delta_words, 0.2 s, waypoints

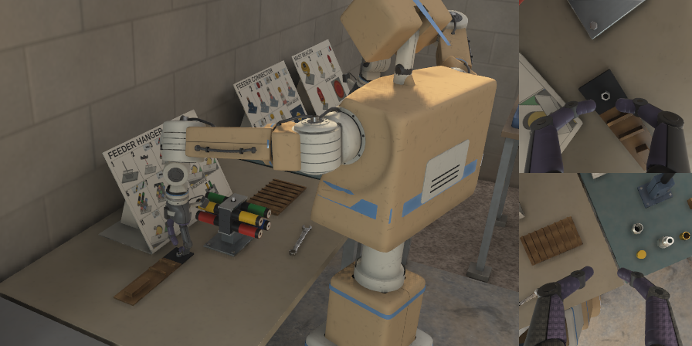R 309 651 1782, -21 94 27, 80 0 60, 34, tips 0 -26 146, 0 25 146. L -184 867 1351, 0 100 0, 53 0 -85, 25, tips 0 21 130, 0 -20 131. Base. Camera 894, 2 43 90, 100 -4 0

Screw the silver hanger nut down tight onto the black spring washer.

R right 0 close 1t500500500i500499500 L right 1 down 5 away 1 tipaway 0 open 1t500500500i500500500 B500500500
